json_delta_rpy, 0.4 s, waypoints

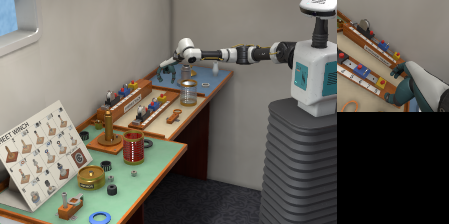R 442 -651 151, 0 0 -100, 69 -72 0, 50, tips 15 14 124, 23 79 125, 6 79 125, -10 40 66, -22 39 59. Base. Camera 1386 1656 1113, -35 -84 -42, -92 38 0

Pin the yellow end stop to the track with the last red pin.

{"done": true}
